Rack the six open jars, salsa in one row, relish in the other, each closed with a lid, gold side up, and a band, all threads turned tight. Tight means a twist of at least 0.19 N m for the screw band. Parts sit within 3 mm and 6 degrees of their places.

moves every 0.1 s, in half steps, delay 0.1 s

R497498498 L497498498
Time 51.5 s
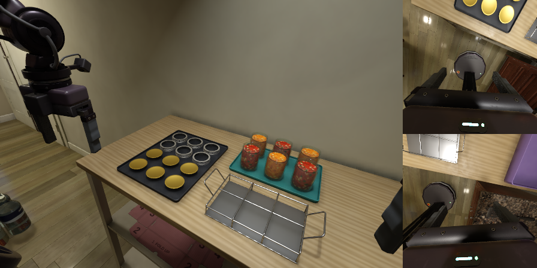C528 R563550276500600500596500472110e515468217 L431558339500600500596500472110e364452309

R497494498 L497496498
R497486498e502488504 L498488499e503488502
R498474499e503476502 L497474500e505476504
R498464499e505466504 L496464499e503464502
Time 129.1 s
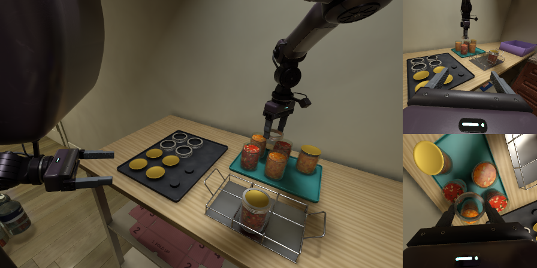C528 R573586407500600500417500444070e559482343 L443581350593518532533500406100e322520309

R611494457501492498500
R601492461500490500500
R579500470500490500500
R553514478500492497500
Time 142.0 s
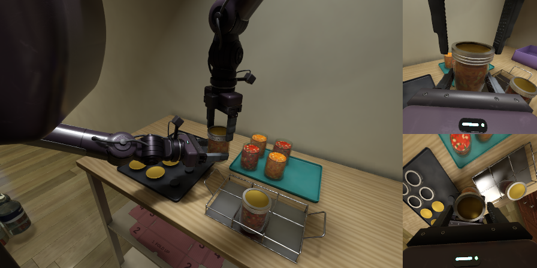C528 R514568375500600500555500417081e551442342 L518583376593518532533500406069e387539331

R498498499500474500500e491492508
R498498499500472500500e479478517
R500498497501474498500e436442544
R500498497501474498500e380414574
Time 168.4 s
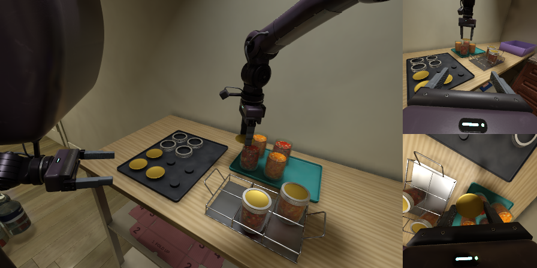C528 R542582392500600500502500600066e563476333 L443581350593518532533500406100e322520309

R574490486500512500500
R546502490501510498500
R518514493501506498500
R504514495
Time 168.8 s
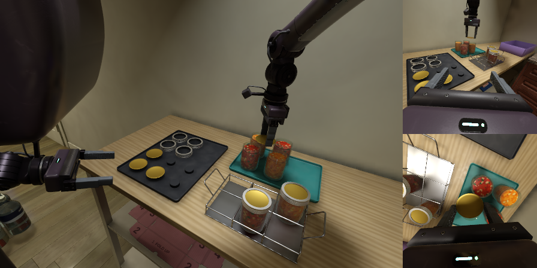C528 R557582389500600500510500600066e563470328 L443581350593518532533500406100e322520309

R500506497500502500500
hold
hold
hold
hold
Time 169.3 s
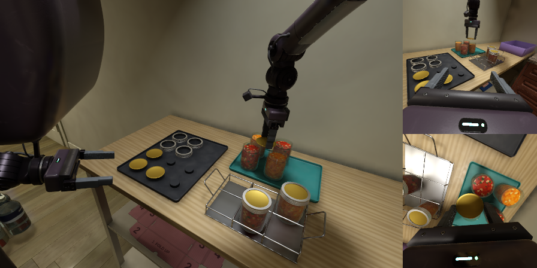C528 R557583389500600500511500599066e563471329 L443581350593518532533500406100e322520309

R497498498
hold
hold
R497498498
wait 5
R515506497
R535516494
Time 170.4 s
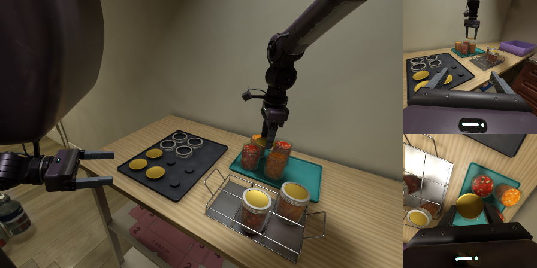C528 R556583389500600500511500599066e563471329 L443581350593518532533500406100e322520309

R550528491
R555534492
R539534492
R516530495
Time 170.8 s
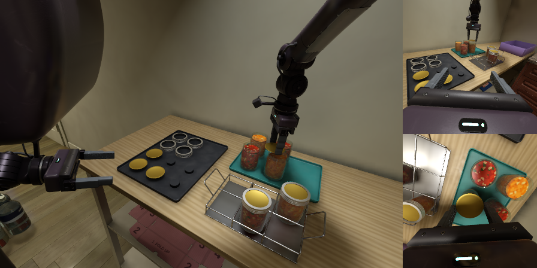C528 R567590388500600500511500599066e563473330 L443581350593518532533500406100e322520309

R502516497
hold
hold
hold
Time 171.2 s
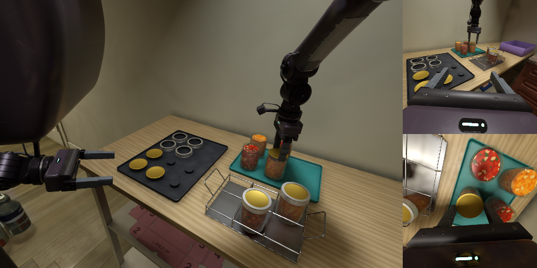C528 R569594388500600500511500599066e563475332 L443581351593518532533500406100e322520309

R500498497500500500510
hold
R498498499
hold
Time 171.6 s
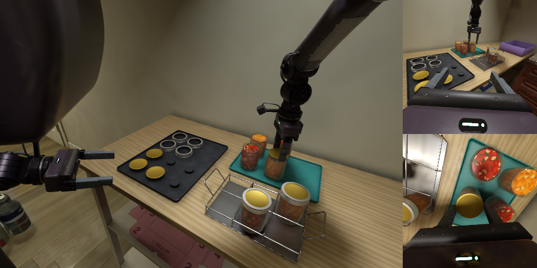C528 R569594388500600500511500599066e563475332 L443581350593518532533500406100e322520309

hold
hold
hold
R497508498
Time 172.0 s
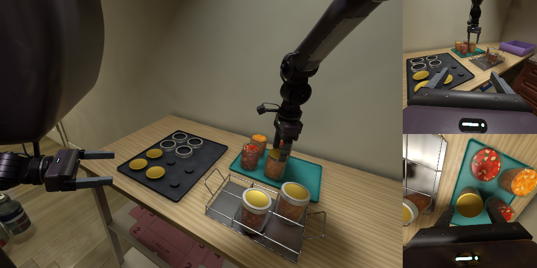C528 R569594388500600500511500599076e563475332 L443581350593518532533500406100e322520309

R497516498
R500518497
R501514496
R498508496
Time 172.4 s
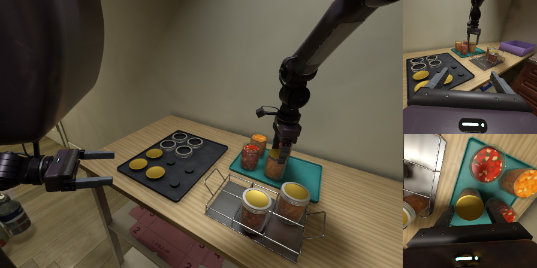C528 R569597388500600500511500599076e563477333 L443581350593518532533500406100e322520309

hold
hold
hold
R498498499500500500474
hold
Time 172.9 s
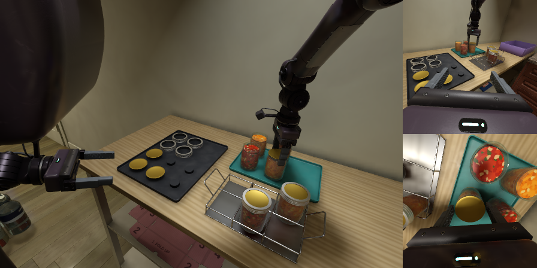C528 R569598388500600500511500599076e562478333 L443581350593518532533500406100e322520309

hold
hold
hold
hold
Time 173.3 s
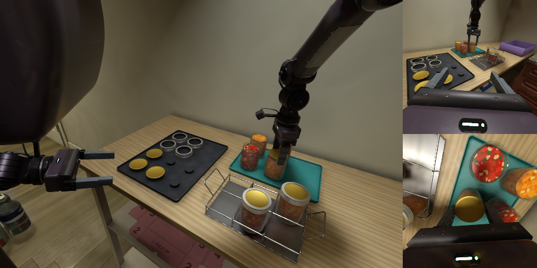C528 R569598388500600499511501599066e562478333 L443581350593518532533500406100e322520309

hold
hold
R500498497501500498511
hold
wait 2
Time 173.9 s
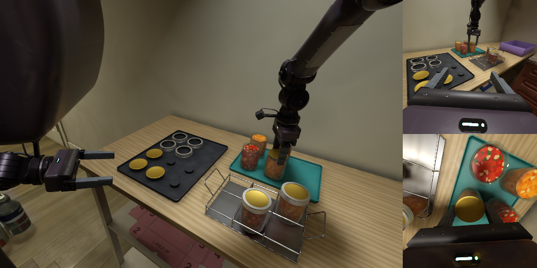C528 R569598388500600500511500599066e562478333 L443581350593518532533500406100e322520309

hold
hold
R498498496500490500500
R497496498500472500500
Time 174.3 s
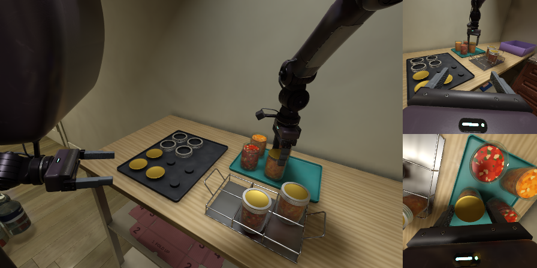C528 R569598388500600500510500600077e562478333 L443581350593518532533500406100e322520309

R498496499500446500500
R500498497500416500500
R498500496502400501500
R497498498502394501500
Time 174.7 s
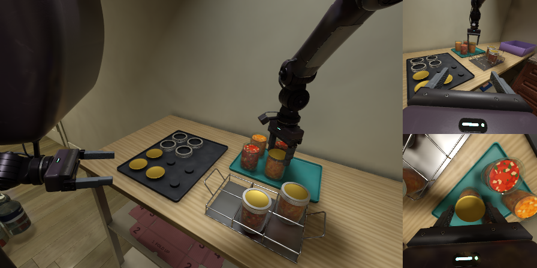C528 R569598388500600500461500592077e562478333 L443581350593518532533500406100e322520309

R498496499500392500500
R498498499500392500500
R498498499500408500500
R500498497501434498500
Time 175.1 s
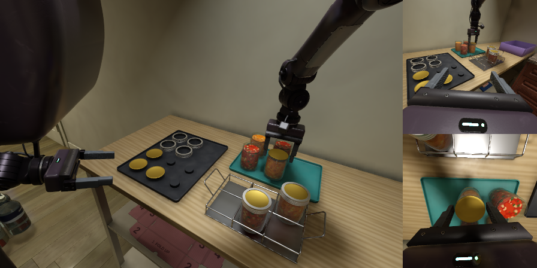C528 R569598388500600499406500535077e562478333 L443581350593518532533500406100e322520309

R500498497501460498500
R498498496500484500500
hold
hold
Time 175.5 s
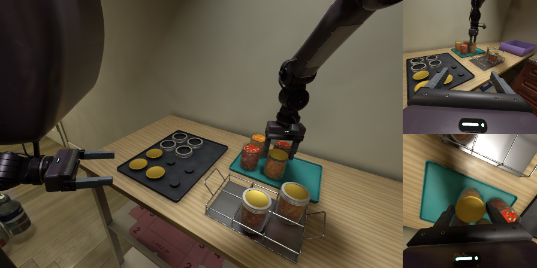C528 R569598388500600500401500511077e562478333 L443581350593518532533500406100e322520309

R498498499
R498498499500500500474
hold
hold
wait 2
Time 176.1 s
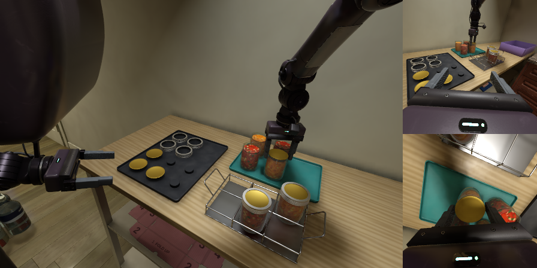C528 R569598388500600499401500511066e562478333 L443581350593518532533500406100e322520309

hold
hold
hold
R500496497500500500523
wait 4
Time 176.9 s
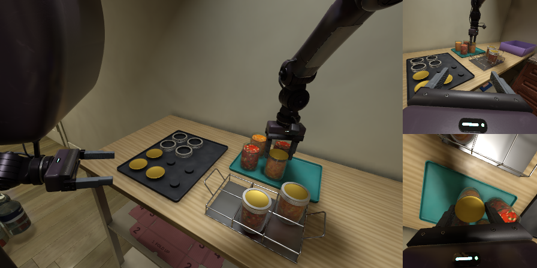C528 R569598388500600499401500511076e562478333 L443581351593518532533500406100e322520309

R497498498
R497490498
R497472498
R493446499
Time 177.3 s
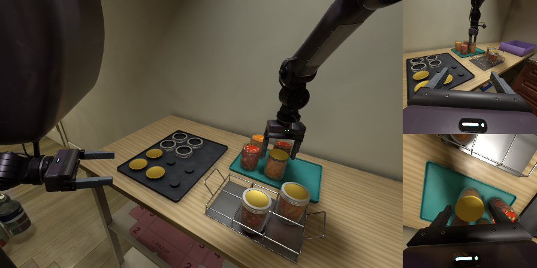C528 R569597388500600499401500511089e562477333 L443581351593518532533500406100e322520309

R482422504500498500500
R455420513500492500500
R420434524500486500500
R395464538500484500500
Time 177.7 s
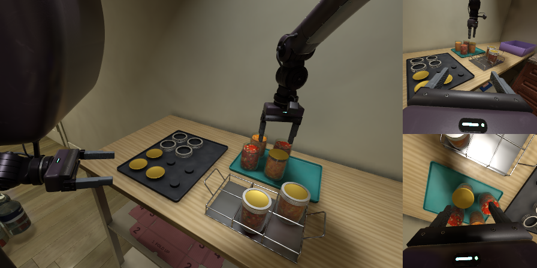C528 R562581391500600500400500507089e563470329 L443581350593518532533500406100e322520309

R386498543500484500500
R383520543500482500500
R380524544500482500500
R381524542500482500500
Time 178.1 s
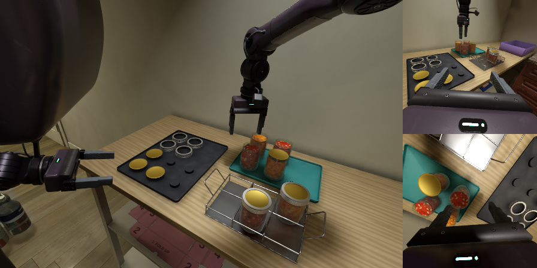C528 R537581401500600500400500493089e561480336 L443581351593518532533500406100e322520309

R380526541500482500500
R381526539500482500500
R380526541500482500500e436548577
R384530542502482501500e429526582
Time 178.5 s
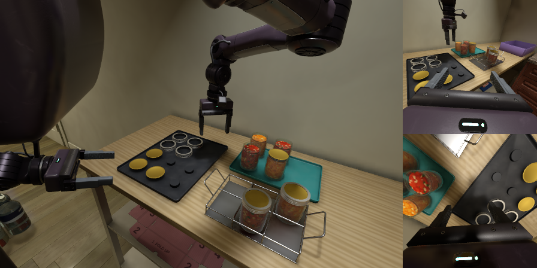C528 R511588411500600499402500479089e552497351 L443581350593518532533500406100e322520309

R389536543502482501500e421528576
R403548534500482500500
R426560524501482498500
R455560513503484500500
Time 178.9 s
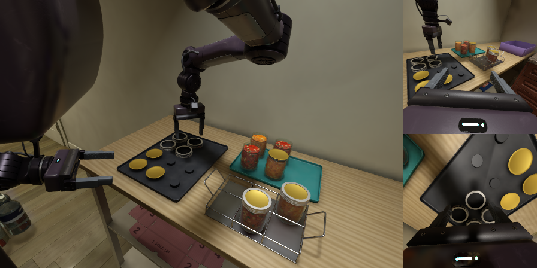C528 R488598420500600499406500466089e536504367 L443581351593518532533500406100e322520309

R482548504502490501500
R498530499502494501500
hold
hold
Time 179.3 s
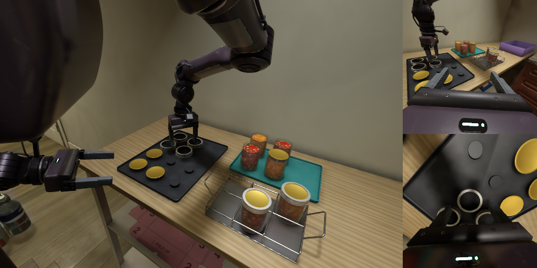C528 R484607422500600500409500459089e528509370 L443581350593518532533500406100e322520309

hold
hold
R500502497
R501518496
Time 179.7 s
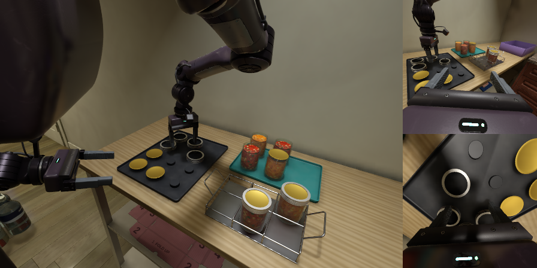C528 R484607422500600500409500459089e528509370 L443581350593518532533500406100e322520309

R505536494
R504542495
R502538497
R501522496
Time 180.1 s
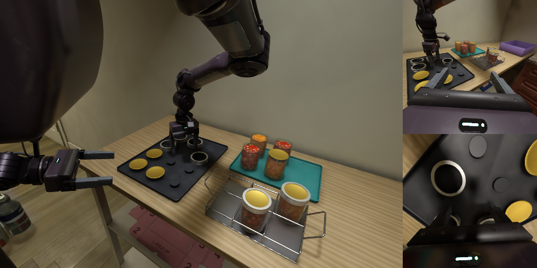C528 R485615421500600500409500459089e527512369 L443581350593518532533500406100e322520309

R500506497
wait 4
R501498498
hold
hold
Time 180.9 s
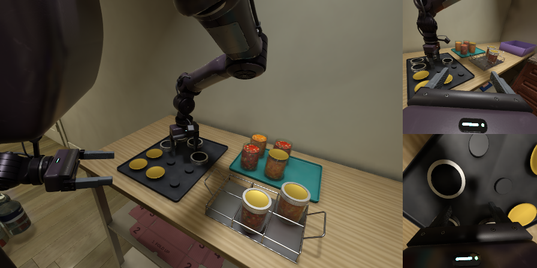C528 R485617421500600500409500459089e526513369 L443581350593518532533500406100e322520309

hold
R501478498
R501458498
R498452499
R498458496
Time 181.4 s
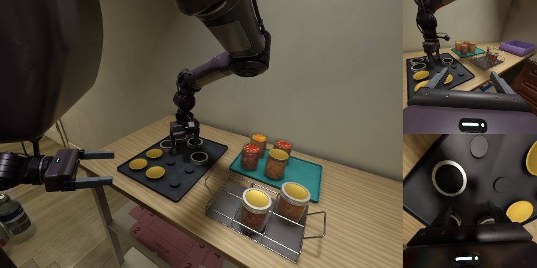C528 R485613421500600500409500459089e528511369 L443581351593518532533500406100e322520309

R500474497
R500490497
R500498497
hold
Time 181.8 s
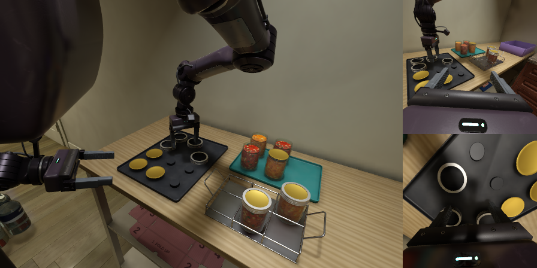C528 R485607421500600500409500459089e529509369 L443581350593518532533500406100e322520309

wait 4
R500500497
hold
hold
hold
R514498485
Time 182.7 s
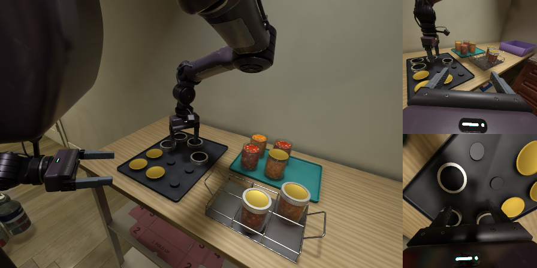C528 R485607421500600500409500459089e529509369 L443581350593518532533500406100e322520309

R532498474
R551498464
R560498455
R553498460
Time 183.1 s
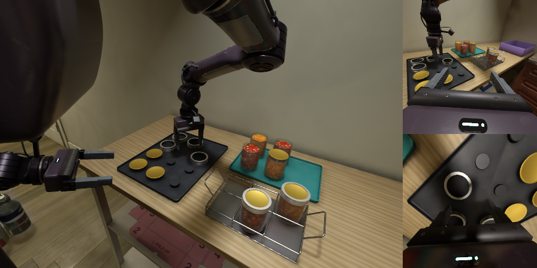C528 R491607417500600500409500459089e536507365 L443581351593518532533500406100e322520309

R536498473
R515498487
hold
R498498499
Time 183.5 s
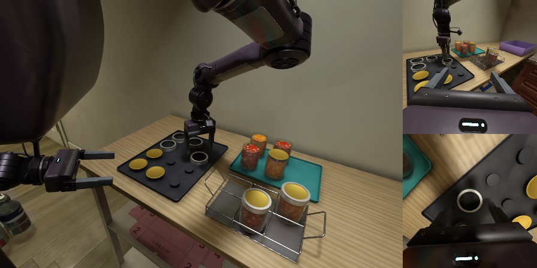C528 R500607410500600500409500459089e543505359 L443581350593518532533500406100e322520309

hold
R500500497
R501518496
R500538497
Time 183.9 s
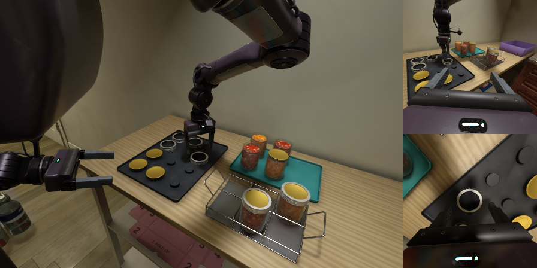C528 R500607411500600500409500459089e543505359 L443581351593518532533500406100e322520309

R498544499
R498538499
R500522497
hold
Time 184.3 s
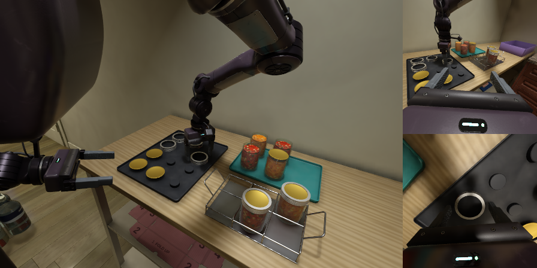C528 R500616410500600500409500459089e540508360 L443581351593518532533500406100e322520309

hold
hold
R498498499500500500476
hold
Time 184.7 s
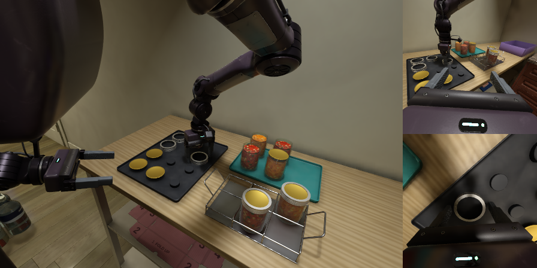C528 R500617410500600500409500459089e540509360 L443581350593518532533500406100e322520309

hold
hold
hold
hold
